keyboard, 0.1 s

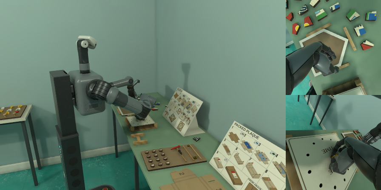R -35 790 1680, 0 100 1, -76 0 65, 2, tips 18 32 108, 25 57 109, 6 45 65, -13 42 58. L -75 722 1950, 42 70 -58, 28 -70 -65, 29, tips 17 -24 124, 26 -69 125, 6 -70 125, -15 -70 121. Base. Camera 830, -1 32 95, 100 2 0

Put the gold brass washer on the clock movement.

R> z2 L> x1
